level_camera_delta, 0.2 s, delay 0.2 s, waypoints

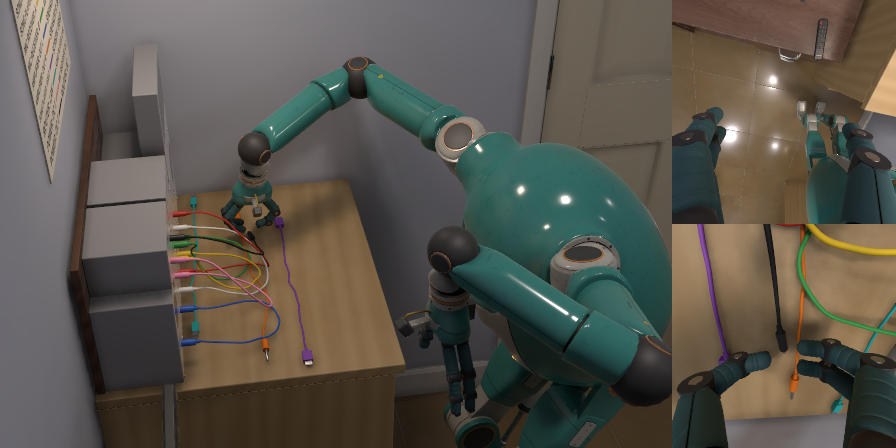R -212 1274 1772, -12 98 15, -96 -7 -28, 24, tips 0 -21 130, 12 20 131, -12 20 131. L 155 1043 1063, 0 100 0, -32 0 95, 126, tips 0 75 145, 12 -74 147, -12 -74 147. Base. Camera 1305, -1 58 81, 100 1 0

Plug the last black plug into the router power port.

R501508500496496498501t500499500i500501500m500500500 L499500500500500500500 B500500500
